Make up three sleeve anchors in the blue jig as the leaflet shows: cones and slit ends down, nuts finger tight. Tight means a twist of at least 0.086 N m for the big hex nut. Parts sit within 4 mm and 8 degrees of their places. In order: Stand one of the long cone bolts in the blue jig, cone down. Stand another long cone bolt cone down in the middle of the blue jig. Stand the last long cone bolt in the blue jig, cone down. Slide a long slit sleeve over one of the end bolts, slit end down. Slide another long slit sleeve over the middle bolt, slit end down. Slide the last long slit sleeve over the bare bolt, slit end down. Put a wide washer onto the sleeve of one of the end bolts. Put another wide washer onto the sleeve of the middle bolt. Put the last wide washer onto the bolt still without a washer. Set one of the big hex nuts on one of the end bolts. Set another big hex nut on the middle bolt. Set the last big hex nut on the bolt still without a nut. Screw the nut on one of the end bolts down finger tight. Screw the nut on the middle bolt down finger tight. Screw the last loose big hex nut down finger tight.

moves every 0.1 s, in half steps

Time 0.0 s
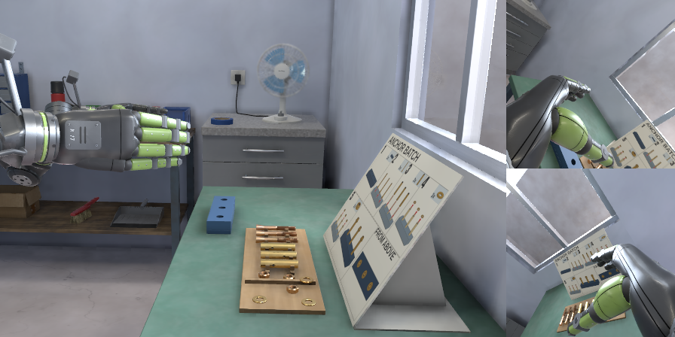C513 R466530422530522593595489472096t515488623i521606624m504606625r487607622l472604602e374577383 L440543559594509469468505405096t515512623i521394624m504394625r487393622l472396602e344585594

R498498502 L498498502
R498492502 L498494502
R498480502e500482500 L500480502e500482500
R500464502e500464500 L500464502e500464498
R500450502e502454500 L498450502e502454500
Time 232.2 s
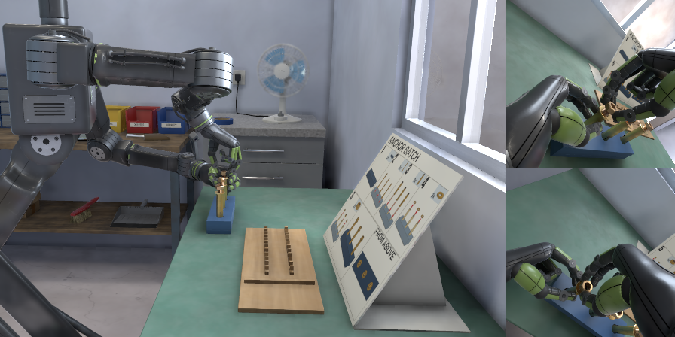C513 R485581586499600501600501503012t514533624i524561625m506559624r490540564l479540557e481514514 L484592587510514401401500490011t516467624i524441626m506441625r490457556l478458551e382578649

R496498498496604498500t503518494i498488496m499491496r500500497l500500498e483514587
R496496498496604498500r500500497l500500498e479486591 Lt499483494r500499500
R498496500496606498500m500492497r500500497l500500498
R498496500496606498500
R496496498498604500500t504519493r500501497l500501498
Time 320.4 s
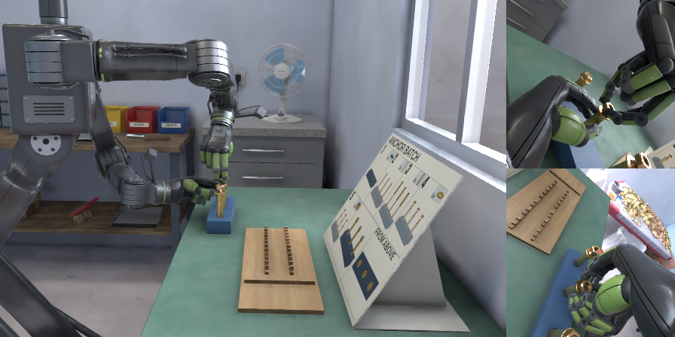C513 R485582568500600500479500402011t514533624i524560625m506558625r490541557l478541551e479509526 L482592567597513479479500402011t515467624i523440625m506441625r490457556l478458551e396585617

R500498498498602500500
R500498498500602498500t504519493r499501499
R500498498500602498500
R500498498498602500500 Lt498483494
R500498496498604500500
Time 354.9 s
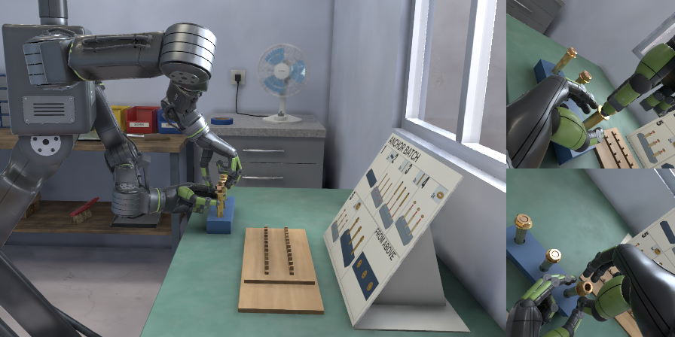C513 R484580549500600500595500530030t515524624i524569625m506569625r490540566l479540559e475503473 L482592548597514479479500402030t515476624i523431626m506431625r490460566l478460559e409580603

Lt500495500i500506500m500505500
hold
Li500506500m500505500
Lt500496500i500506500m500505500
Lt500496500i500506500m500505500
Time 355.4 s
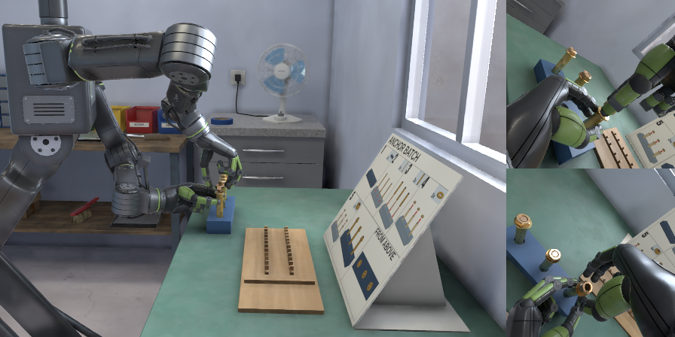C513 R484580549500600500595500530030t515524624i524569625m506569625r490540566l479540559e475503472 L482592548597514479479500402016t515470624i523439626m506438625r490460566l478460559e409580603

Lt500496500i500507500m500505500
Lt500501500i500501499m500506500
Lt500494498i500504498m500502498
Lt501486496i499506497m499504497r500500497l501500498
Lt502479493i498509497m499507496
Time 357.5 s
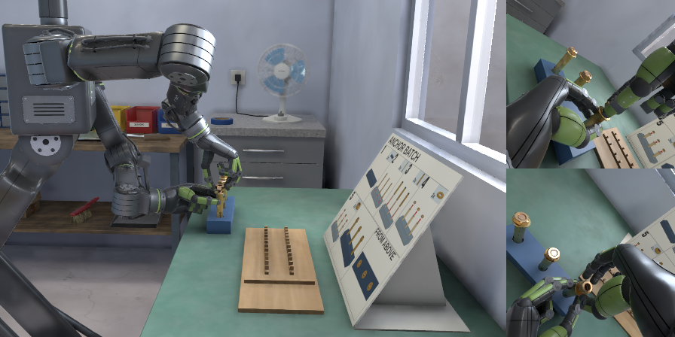C513 R485581549500600500595500530022t515527624i524565625m506564625r490540566l479540559e475504472 L482592548597514479479500402012t516468624i524442626m507441625r490457556l478458551e409580603

Ri500496500m500496500
Rt500503500i500496500m500495500
R498498502500508498500t500503500i500496500m500495500
R496498502500544498500t500499500i500501500m500495500e517510543
R496500504498582500500t500503499i499498499m500499499
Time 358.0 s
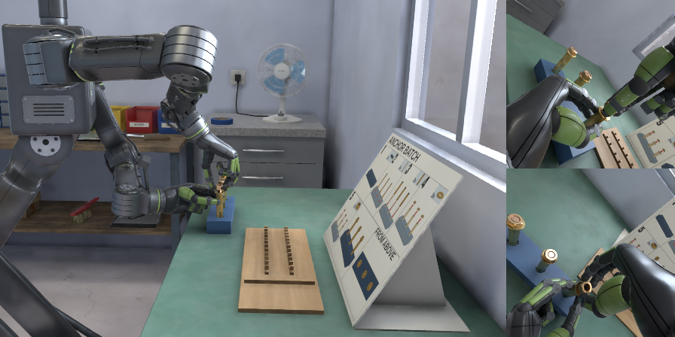C513 R485581548500600500599500517015t515529624i524561626m506558626r490540566l479540559e476505475 L482592548597514479479500402012t516468624i524441626m507441625r490457556l478458551e409581603

R496498506498600498500t501511497i499494498m500497498r500500498l500500499
R496498506498604498500t502519494i499491497m500493496r500500497l500500497e523528591
R496498506498606498500t503520494i498490497m499491496r500500497e517494596 Lt500483495i498511496m499508497e498494496
R498496504496604498500m499491496r500500497l501500498e509460600
R498496504496604498500t504518494i498489496r500500497l501501498e503450586
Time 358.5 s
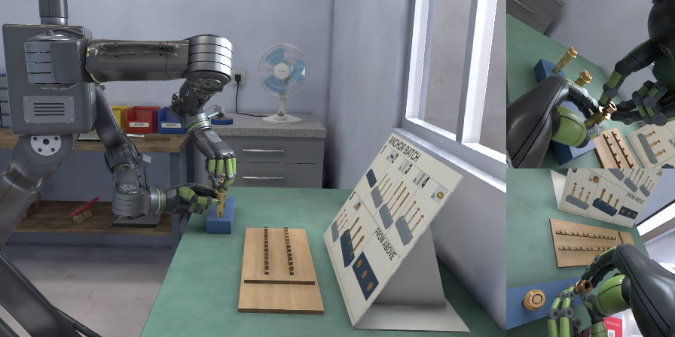C513 R485582549500600500571500430011t514533623i523561625m506558625r490540562l479540556e481505500 L482593548597514479479500402012t516467624i524441626m506441625r490457556l478458551e409581603

R498496506498606498500r500500497l500501498e498466566
R500496506498606498500r500500497l500500498
R500496504498604500500r500501497l500500498e499500524
R500496502500604500500
R500496502500604498500l500501498e502512496
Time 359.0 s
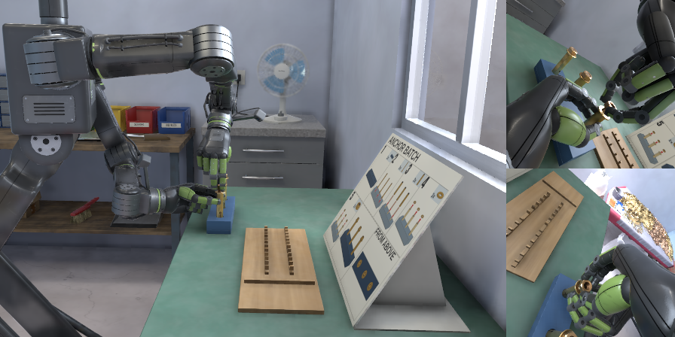C513 R485582549500600500481500402011t515533624i524560625m505557625r491541558l479540553e481503510 L482592548597514479479500402012t516467624i524441626m506441625r490457556l478458551e409580603

R500496500498604498500r499501499
R500496500498604498500
R500496500500604498500
R500496498500604498500i497488496r500501499l500501499
R500496498498604500500
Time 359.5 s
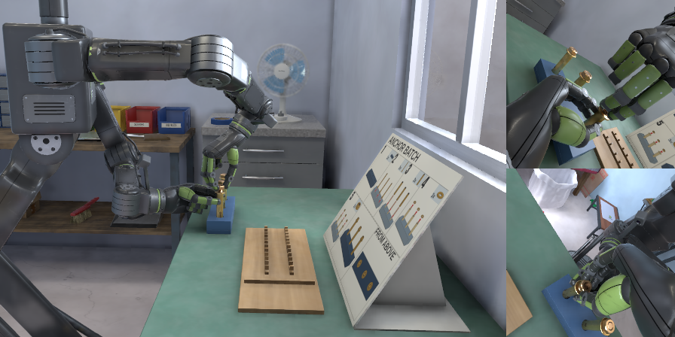C513 R486582549501600500408501461011t515533624i524560625m505557624r490542557l478542551e482507500 L482592548597514479479500402012t516468624i524441626m506441625r490457556l478458551e408580603

R498496498498602500500
R498496498498602498500
R496496498498604498500
R496496498498604498500
R496498498500596498500
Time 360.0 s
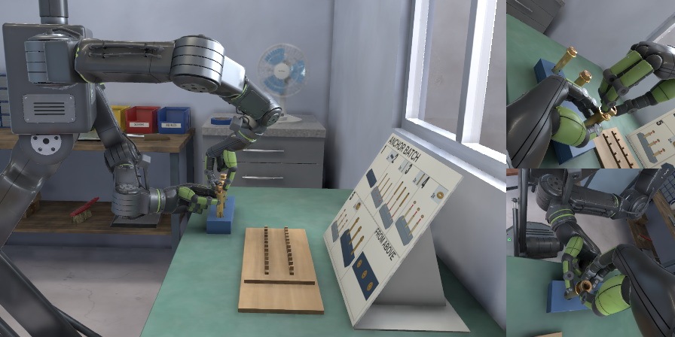C513 R486582549500600499416501554011t515533624i523561625m505556624r490542556l478542551e477508478 L482592548597514479479500402012t516468624i524441626m506441625r490457556l478458551e408580603

R496496500500560498500
R496496502500522500500 Lt499484494
Rm500494497r500501500
hold
hold
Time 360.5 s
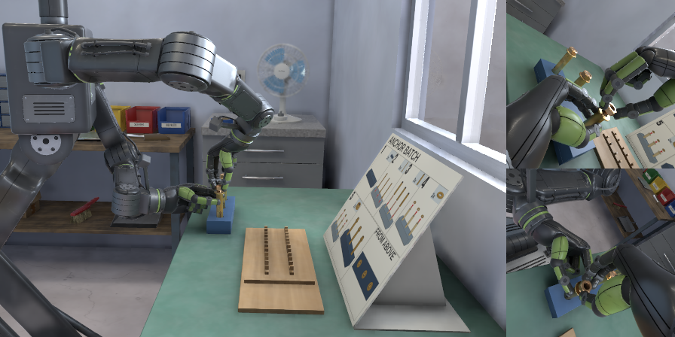C513 R486582549500600500434500575011t515533624i523561625m505556624r490543556l478542551e474507471 L482592548597514479479500402012t515468624i524441626m506441625r490457556l478458551e408580603

hold
R496496500
hold
hold
R496494502t501514496i499490497m500496498
Rt500505499i500497499m500499499
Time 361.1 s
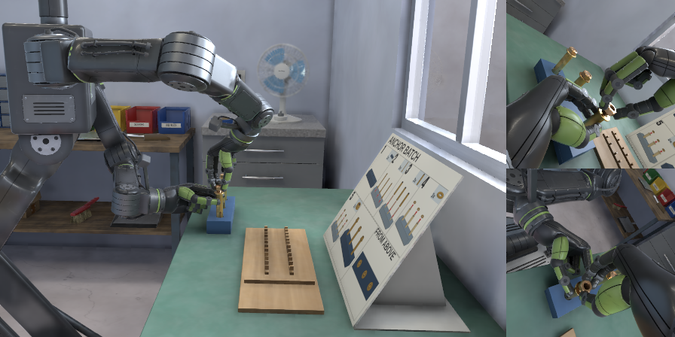C513 R485582549500600500434500575011t515532624i523561626m505556624r490543556l478542551e474507471 L482592548597514479479500402012t515468624i524442626m506441625r490457556l478458551e408580603

Rt500499500i500501500m500501500
R498494500500492498500t500497500i499504500m500503500
R498496502502456500500t500496500i499505500m500505500
R498498502502416500500t500493500i500507500m500512501r500498503l500498503
R500498504502396502500t500495500m500510501r500497504l500499503
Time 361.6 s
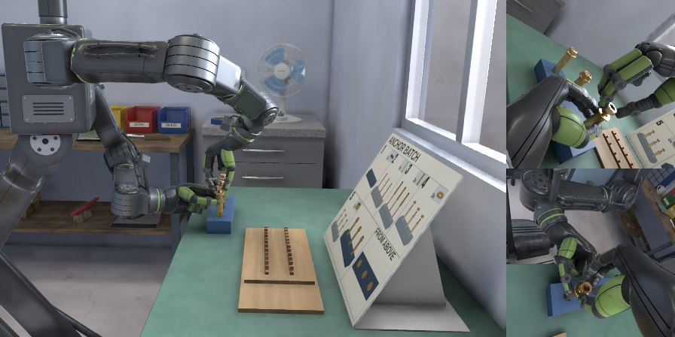C513 R485581548500600500414500550023t515527624i523566626m505563625r490542557l478542551e477508478 L482592548597514479479500402012t515468624i524442626m506441625r490457556l478458551e408580603

R500498504500392500500t500498500r500498506l501498506
R498498504500392500500m501501500l500499504e519498591
R496498504502392500500l500500503
R498498502502394500500r500500502l500500502
R498498502500394500500r500500502
